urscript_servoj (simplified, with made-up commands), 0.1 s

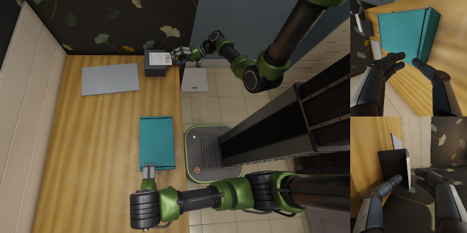R joints 76 -18 88 50 -75 -102, 356 -408 936, 98 18 -3, 3 1 100, 26, tips 0 -22 145, 12 20 146, -12 21 146. L joints 3 2 101 2 -103 -92, 475 148 984, 1 -67 -74, -1 74 -67, 14, tips 0 16 145, 12 -15 146, -12 -15 147. Torso joints 789. Base. Camera 429 175 1675, -8 -33 -94, -100 5 7
right: servoj([1.3222, -0.3055, 1.5436, 0.8793, -1.3023, -1.7799])
right: rq_move(203)
right: set_thumb([0.000, -0.022, 0.145])
right: set_index([0.012, 0.020, 0.146])
right: set_middle([-0.012, 0.021, 0.146])
left: servoj([0.0596, 0.0355, 1.7648, 0.0333, -1.7994, -1.6141])
left: rq_move(227)
left: set_thumb([0.000, 0.016, 0.145])
left: set_index([0.012, -0.015, 0.146])
left: set_middle([-0.012, -0.015, 0.147])
set_torso([0.789])
set_base([0.000, 0.000, 0.0000])

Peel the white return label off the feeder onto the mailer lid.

right: servoj([1.2677, -0.3021, 1.5383, 0.8896, -1.2608, -1.7472])
right: rq_move(216)
right: set_thumb([0.000, -0.020, 0.146])
right: set_index([0.012, 0.016, 0.146])
right: set_middle([-0.012, 0.017, 0.146])
left: set_middle([-0.012, -0.014, 0.146])
set_base([0.000, 0.000, 0.0001])
